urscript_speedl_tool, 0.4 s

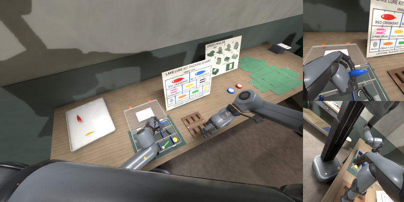R 332 574 220, -5 100 -5, -91 -7 -41, 96, tips 17 -13 122, 29 105 124, 6 107 125, -13 40 66. L 54 665 289, 63 76 15, 43 -17 -89, 3, tips 16 -31 108, 25 -56 108, 6 -45 65, -13 -42 58. Base. Head 6 54. Camera 728, 0 81 58, 100 0 0

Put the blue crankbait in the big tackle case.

speedl(in_tool([0.000, 0.000, 0.000, 0.00, 0.00, 0.00]), a=5) # right
rq_move(0) # right
set_thumb([0.000, 0.000, 0.000]) # right
set_index([0.000, 0.000, 0.000]) # right
set_middle([0.000, 0.000, 0.000]) # right
set_ring([0.000, 0.000, 0.000]) # right
speedl(in_tool([-0.017, -0.006, 0.016, 0.00, 0.00, 0.00]), a=5) # left
rq_move(247) # left
set_thumb([-0.002, 0.013, 0.003]) # left
set_index([0.000, -0.012, 0.006]) # left
set_middle([0.000, 0.000, 0.000]) # left
set_ring([0.000, 0.000, 0.000]) # left
set_base([0.000, 0.000, 0.000])
set_head([0.00, 0.00])
